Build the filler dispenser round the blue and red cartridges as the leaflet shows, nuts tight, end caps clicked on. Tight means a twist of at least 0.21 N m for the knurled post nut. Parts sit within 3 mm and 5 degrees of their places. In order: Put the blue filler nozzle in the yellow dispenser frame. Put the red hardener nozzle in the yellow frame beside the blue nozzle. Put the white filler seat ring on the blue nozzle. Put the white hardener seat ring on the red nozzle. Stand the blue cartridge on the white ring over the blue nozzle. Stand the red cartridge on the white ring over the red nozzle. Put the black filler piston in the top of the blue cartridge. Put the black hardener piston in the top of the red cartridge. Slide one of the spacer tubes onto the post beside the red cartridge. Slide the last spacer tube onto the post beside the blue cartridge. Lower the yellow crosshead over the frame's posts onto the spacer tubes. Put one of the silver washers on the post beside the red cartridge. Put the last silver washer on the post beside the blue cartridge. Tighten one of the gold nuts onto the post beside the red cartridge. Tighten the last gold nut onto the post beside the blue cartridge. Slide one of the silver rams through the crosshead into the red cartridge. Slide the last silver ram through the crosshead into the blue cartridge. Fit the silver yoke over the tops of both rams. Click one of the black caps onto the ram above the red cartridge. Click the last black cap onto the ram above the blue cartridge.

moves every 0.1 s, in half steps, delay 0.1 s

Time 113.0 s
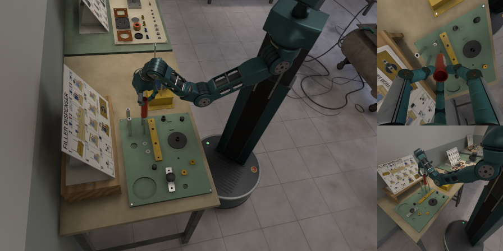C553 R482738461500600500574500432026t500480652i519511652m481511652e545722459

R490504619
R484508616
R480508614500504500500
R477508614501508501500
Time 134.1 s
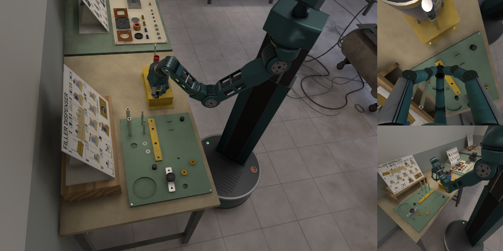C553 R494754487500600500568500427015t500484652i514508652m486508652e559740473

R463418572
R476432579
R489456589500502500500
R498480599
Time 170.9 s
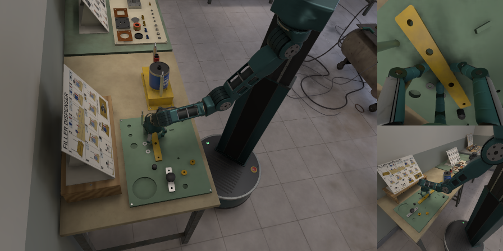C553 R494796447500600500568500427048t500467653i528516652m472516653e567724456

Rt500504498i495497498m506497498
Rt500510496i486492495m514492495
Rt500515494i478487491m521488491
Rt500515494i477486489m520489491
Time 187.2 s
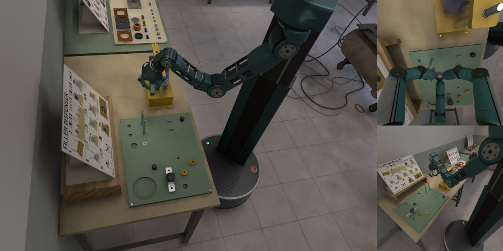C553 R489746484500600499591500459016t500482636i514508636m487508636e562723474

R498454605501520499500
R500468609501520499500
R500482615500520500500
R498490616500520500500
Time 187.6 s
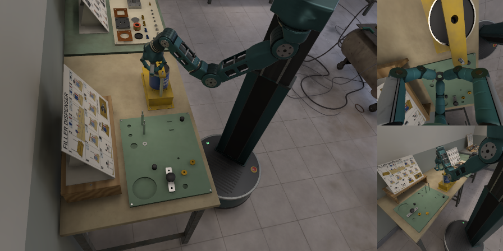C553 R488737506501600500584499446016t500482636i514508636m487508636e557717484

R498492616501520501500
R498492616503520500500
R500492615503518500500
R499492617500518500500
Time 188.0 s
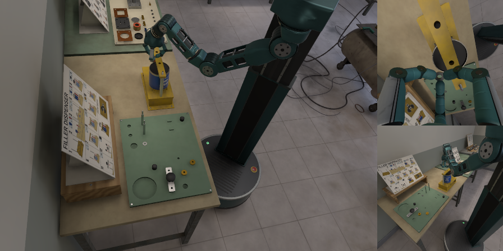C553 R488736530501600500576499435016t500482636i514508636m487508636e555712495

R500492615500518500500
R500492612501516501500
R498494602501514501500
R499502579501510501500
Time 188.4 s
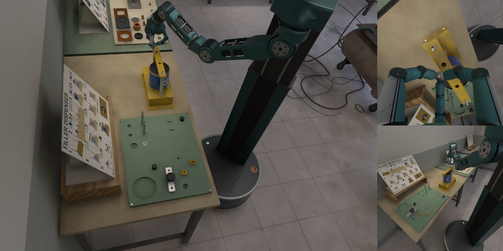C553 R488734553501600499568499426016t500482636i514508636m487508636e552702508

R499508551501508501500
R500510523
hold
R499500499
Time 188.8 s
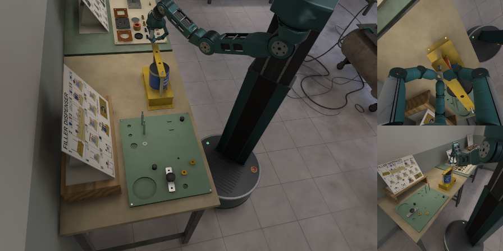C553 R488736563501600499564499423016t500482636i514508636m487508636e552695514

hold
R500502500
R501510499501500501500
R501520499
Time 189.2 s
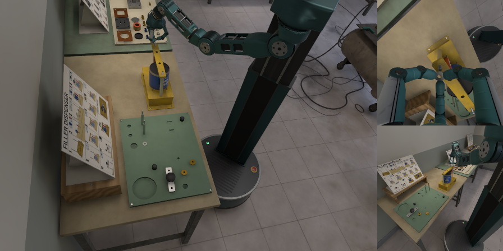C553 R488736563500600500564500423016t500482636i514508636m487508636e552696514

R501522499503500500500
R500520500
R500520500
R501520501
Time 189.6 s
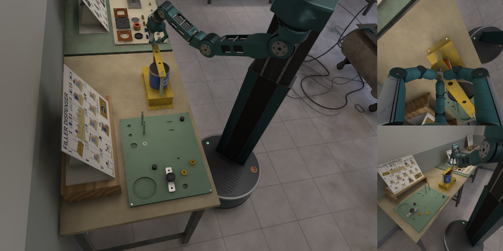C553 R488740563500600501564501423016t500482636i514508636m487508636e553698513

R501520501
R501524499
R500518500
R500512500
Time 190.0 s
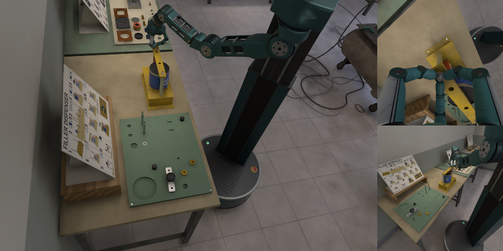C553 R488745563500600501564501423016t500482636i514508636m487508636e553699513

R500504500
hold
hold
Rt500501499i498498499m502498499
Rt500499500i499500500m501500500
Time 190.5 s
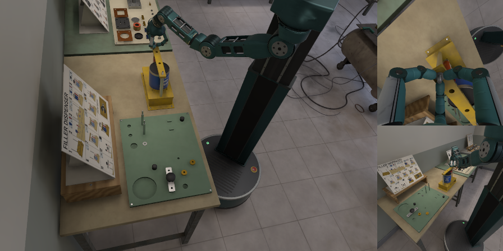C553 R488746563500600501564501423016t500482636i514508636m487508636e553699513

Ri501501500m499501500
Rt500498500i502501500m498501500
Rt500497500i504502500m496502500
Rt500494500i507504500m493504500
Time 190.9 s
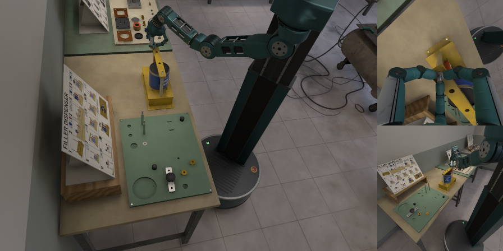C553 R488746563500600501564501423018t500481636i514508636m486508636e553699513

hold
hold
hold
hold
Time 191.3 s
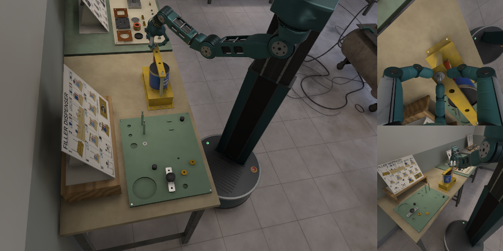C553 R488746563500600501564501423032t500476636i521512636m479512636e553699513

R500488500
R499470499
R492462489500498500500
R481470471500494500500
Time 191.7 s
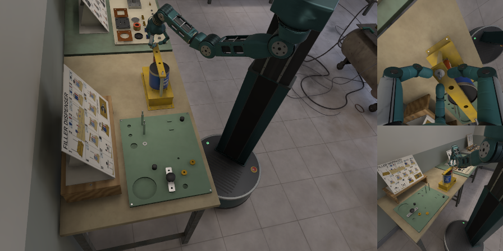C553 R488742563500600501564501423032t500475636i521512636m479512636e553699513

R468488447500488500500
R456504423500484500500
R453516403500482500500
R456518395500482500500
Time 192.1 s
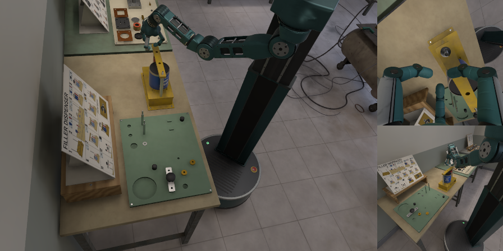C553 R480740551500600501571501429032t500475636i521512636m479512636e550698508

R468518392500482500500
R476522389497482500500
R486526388497482500500
R493530390500482500500
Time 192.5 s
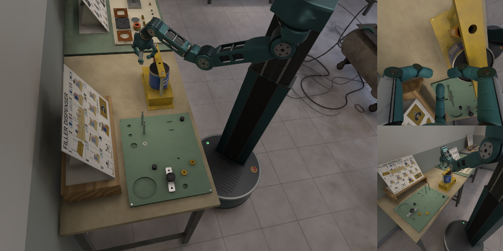C553 R474745528500600501579501439032t500475636i521512636m479512636e548703497

R502534390500482500500
R507536390499482499500
R513534390499482499500
R515532391500482500500
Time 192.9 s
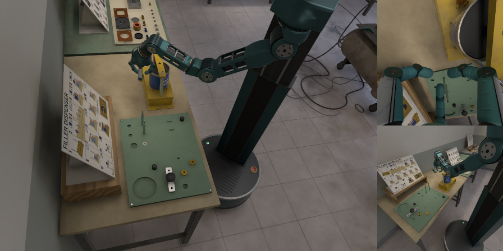C553 R475751506500600501586500450032t500475636i521512636m479512636e552711486

R519534393500482500500
R522534393499480499500
R523534391497480500500
R523534391497480500500
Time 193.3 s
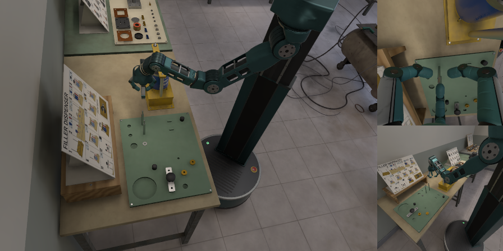C553 R478758483500600501592500462032t500475636i521512636m479512636e557719475

R523534391500480500500
R520534391500478500500
R519534393499478499500
R513536396499480499500
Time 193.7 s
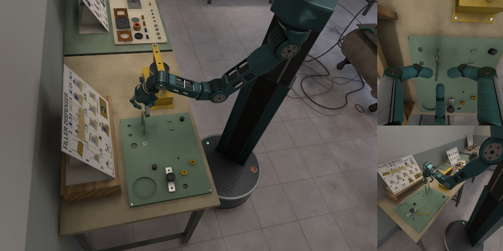C553 R483765461500600501597500476032t500475636i521512636m479512636e563723466

R510548410500482500500
R505570428499486501500
R504588446499490501500
R502596459499492501500
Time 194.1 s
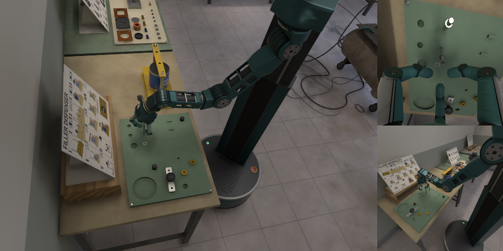C553 R485777444500600501599500487032t500475636i521512636m479512636e565724459

R500586472500494500500
R500568486
R499540496
R500518500499500501500
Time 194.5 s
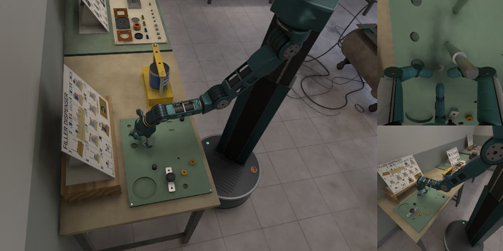C553 R485793438501600501600499491032t500475636i521512636m479512636e564722456

hold
hold
hold
R499512501
